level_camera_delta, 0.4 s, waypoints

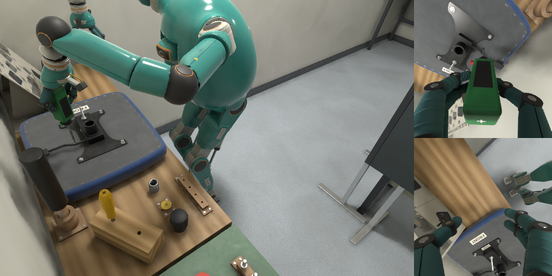R -460 533 1090, 0 100 1, 100 0 2, 75, tips 0 -47 145, 12 46 147, -12 46 146. L -404 492 658, -31 94 15, -40 2 -92, 35, tips 0 26 145, 12 -26 146, -12 -26 146. Base. Camera 1523, 3 68 73, 100 -4 0

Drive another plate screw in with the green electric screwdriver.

R500500500500500500501t500499500i500500500m500501500 L426499600500505500485t500469487i500527490m500527490
